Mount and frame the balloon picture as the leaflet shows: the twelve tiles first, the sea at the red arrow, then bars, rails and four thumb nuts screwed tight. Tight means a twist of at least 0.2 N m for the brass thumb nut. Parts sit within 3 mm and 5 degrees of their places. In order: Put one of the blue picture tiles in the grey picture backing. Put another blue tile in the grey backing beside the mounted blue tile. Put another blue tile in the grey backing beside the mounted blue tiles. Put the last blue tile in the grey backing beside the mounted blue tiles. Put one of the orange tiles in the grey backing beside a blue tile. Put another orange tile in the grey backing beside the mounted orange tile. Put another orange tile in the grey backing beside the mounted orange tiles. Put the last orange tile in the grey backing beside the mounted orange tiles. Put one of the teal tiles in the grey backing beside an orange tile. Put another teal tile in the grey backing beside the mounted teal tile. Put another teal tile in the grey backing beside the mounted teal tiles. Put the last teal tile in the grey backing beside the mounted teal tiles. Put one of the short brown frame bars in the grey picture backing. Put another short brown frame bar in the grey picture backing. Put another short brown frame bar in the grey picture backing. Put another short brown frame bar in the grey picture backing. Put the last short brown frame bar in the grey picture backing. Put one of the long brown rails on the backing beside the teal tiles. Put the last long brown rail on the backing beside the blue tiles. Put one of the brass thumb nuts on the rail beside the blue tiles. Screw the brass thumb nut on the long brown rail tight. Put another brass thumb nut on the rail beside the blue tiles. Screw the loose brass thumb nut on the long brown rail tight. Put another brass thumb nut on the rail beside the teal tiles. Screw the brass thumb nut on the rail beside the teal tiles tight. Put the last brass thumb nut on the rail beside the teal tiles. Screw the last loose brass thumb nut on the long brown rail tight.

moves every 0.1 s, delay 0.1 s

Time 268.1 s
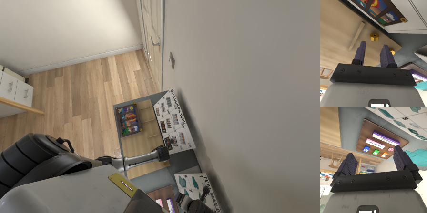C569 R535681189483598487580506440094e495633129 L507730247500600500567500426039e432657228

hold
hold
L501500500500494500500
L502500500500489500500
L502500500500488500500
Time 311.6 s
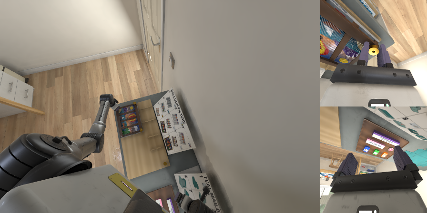C569 R535681188483598487580506440094e495633129 L408731334500600500434500575024e412653259

L500500500500559500500e470489505
L500500500500560500500
L500500500500559500500
L500500500500559500500
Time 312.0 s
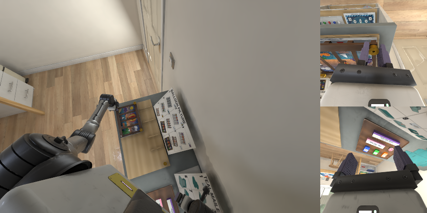C569 R535681189483598487580506440094e495633129 L408731334500600500512500599024e401649261

L500500500500559500500
L500500500500560500500
L500500500500559500500
L500500500500559500500
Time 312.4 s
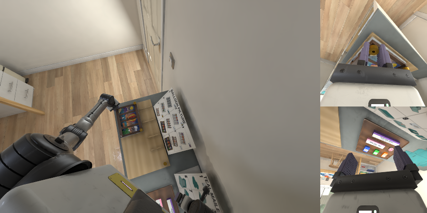C569 R535681189483598487580506440094e495633129 L408731334500600500582500557024e392643266

L500500500500560500500
L500500500500560500500
L500500500500559500500
L500500500500559500500
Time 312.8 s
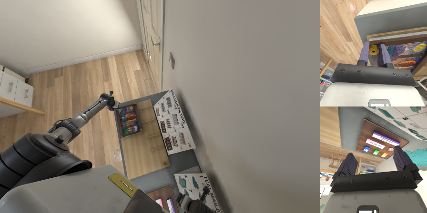C569 R535681189483598487580506440094e495633129 L408731334500600500597500476024e386637271

L500500500500559500500
L500500500500559500500
L500500500500560500500
L500500500500560501500
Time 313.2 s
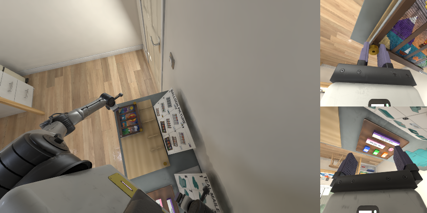C569 R535681189483598487580506440094e495633129 L408731334500600500547500412024e383632277

L500500500500559501500
L500500500500559500500
L500500500500559500500
L500500500500559500500
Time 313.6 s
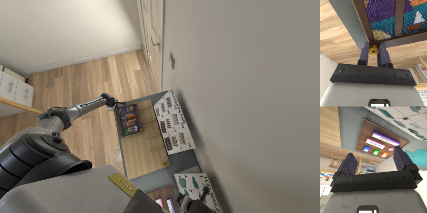C569 R535681189483598487580506440094e495633129 L408731334500600500465500406024e381628283

L500500500500559500500
L500500500500560500500
L500500500500556500500
L500500500500536500500
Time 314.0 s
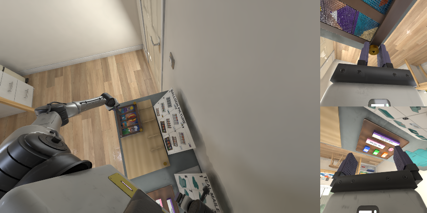C569 R535681189483598487580506440094e495633129 L408731334500600500407500463024e381624287

L500500500500515500500
hold
hold
L500500500500499500515
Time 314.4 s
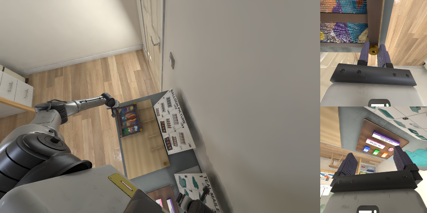C569 R535681188483598487580506440094e495633129 L408731334500600500401500485024e381624288

L500500500500499500509
hold
hold
hold
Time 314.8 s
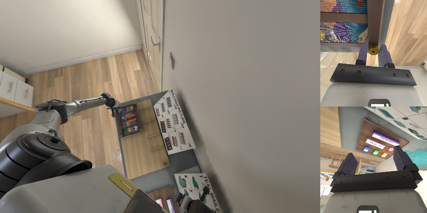C569 R535681189483598487580506440094e495633129 L408731334500600500401500484033e381624288

hold
L500500500500496500500
L500500500500476500500
L500500500500454500500
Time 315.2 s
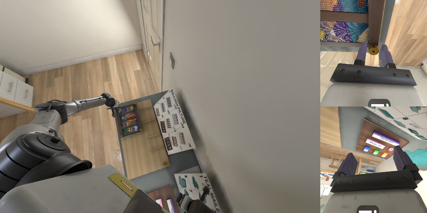C569 R535681189483598487580506440094e495633129 L408731334500600500404500472033e381624287

L500500500500441500500
L500500500500439500500
L500500500500439500500
L500500500500439500500
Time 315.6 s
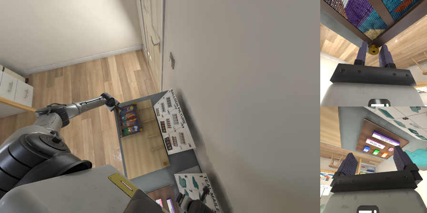C569 R535681189483598487580506440094e495633129 L408731334500600500457500410033e381627283

L500500500500439500500
L500500500500439500500
L500500500500438500500
L500500500500438501500
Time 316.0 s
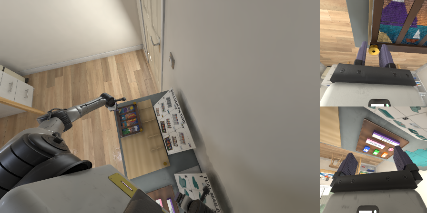C569 R535681189483598487580506440094e495633129 L408731334500600500542500409033e382632278

L500500500500439500500e508515483
L500500500500439500500
L500500499500439500500
L501500500500439501500
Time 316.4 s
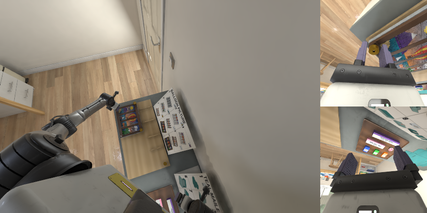C569 R535681188483598487580506440094e495633129 L408731334500600500596500474033e386637271

L500500500500439500500
L500501500500438500500
L500500500500439500500
L501500500500443500500
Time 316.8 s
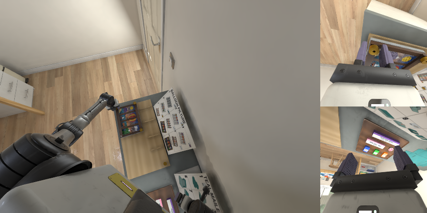C569 R535681188483598487580506440094e495633129 L408731334500600500582500557033e392643265

L500500500500463501500
L500500500500485501500
hold
hold
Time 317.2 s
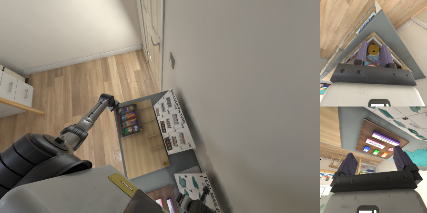C569 R535681189483598487580506440094e495633129 L408731334500600500559500581033e396646264

L500501499500501500467
hold
hold
hold
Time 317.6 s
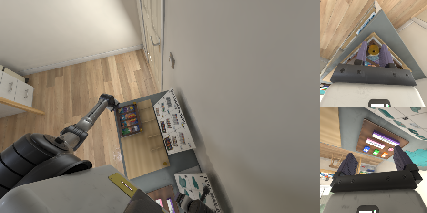C569 R535681189483598487580506440094e495633129 L408731334500600500559500581033e396646263

hold
hold
L500500500500503500500
L500500500500522500500
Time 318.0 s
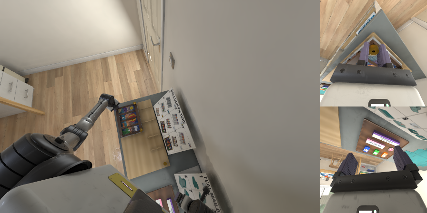C569 R535681189483598487580506440094e495633129 L408731334500600500560500580024e395646264

L500500500500544500500
L500500500500556500500
L500500500500558500500
L500500501500557500500
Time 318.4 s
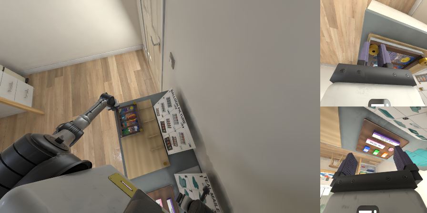C569 R535681189483598487580506440094e495633129 L408731334500600500598500522024e389641268

L500500501500557500500
L500500500500558500500
L500500500500558500500
L500500500500558500500
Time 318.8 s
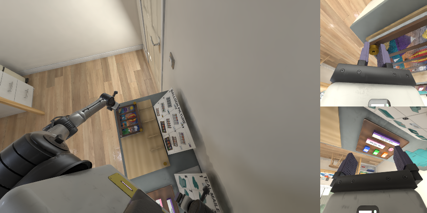C569 R535681189483598487580506440094e495633129 L408731334500600500583500444023e385635273

L500500500500557500500
L500500500500557500500
L500500500500558500500
L500500500500558500500
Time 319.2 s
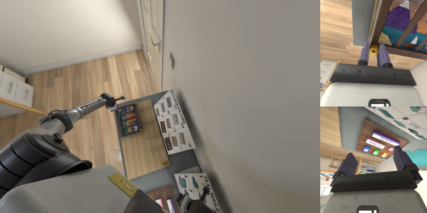C569 R535681189483598487580506440094e495633129 L408731334500600500515500401023e382630279

L500500500500557500500
L500500500500558500500
L500500500500557500500
L500500500500552500500
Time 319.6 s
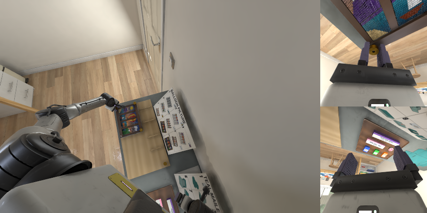C569 R535681189483598487580506440094e495633129 L408731334500600500439500421023e381626284

L500500500500547500500
L500500500500545500500
L500500500500542500500
L500500500500527500500
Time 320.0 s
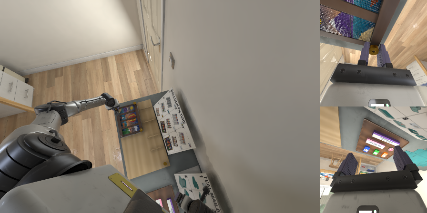C569 R535681189483598487580506440094e495633129 L408731334500600500404500473023e381624287

L500500500500512500500
hold
hold
L500500500500501500514
